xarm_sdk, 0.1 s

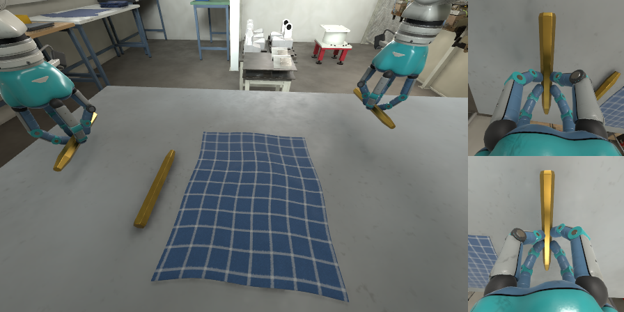R 582 -276 952, 1 2 -100, -65 -76 -2, 14, tips 0 -11 121, 17 0 121, 0 17 122, -12 0 121. L 399 338 952, 0 0 -100, 89 -46 0, 17, tips 0 16 121, 14 0 122, 0 -14 122, -17 0 122. Base. Head 6 45. Camera 157 9 1169, 70 7 -71, 10 -99 0
right.set_servo_cartesian([581.9, -275.8, 952.4, -178.9, 0.4, -40.3])
right.set_gripper_position(93)
right.move_thumb(0.0, -10.7, 120.7)
right.move_index(17.1, 0.0, 121.4)
right.move_middle(0.0, 16.5, 122.0)
right.move_ring(-12.3, 0.0, 121.3)
left.set_servo_cartesian([398.7, 338.3, 951.8, -179.9, 0.1, 62.5])
left.set_gripper_position(117)
left.move_thumb(0.0, 16.3, 120.8)
left.move_index(14.5, 0.0, 121.7)
left.move_middle(0.0, -14.5, 121.6)
left.move_ring(-17.4, 0.0, 121.9)
base.move(0.0, 0.0, 0.0)
head.move(6.0, 44.9)

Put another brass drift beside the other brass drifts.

right.set_servo_cartesian([581.6, -275.8, 953.2, -178.9, 0.4, -40.3])
right.set_gripper_position(0)
right.move_thumb(0.0, 8.8, 106.8)
right.move_index(-12.8, 0.0, 100.2)
right.move_middle(-1.0, -16.5, 97.0)
right.move_ring(17.6, 0.0, 97.3)
left.set_servo_cartesian([392.1, 296.2, 952.4, -179.8, 0.2, 71.5])
left.set_gripper_position(18)
left.move_thumb(0.0, -3.5, 109.0)
left.move_index(-15.5, -2.0, 97.7)
left.move_middle(0.0, 16.5, 97.6)
left.move_ring(15.6, -2.0, 97.9)
base.move(0.2, 0.0, 0.0)
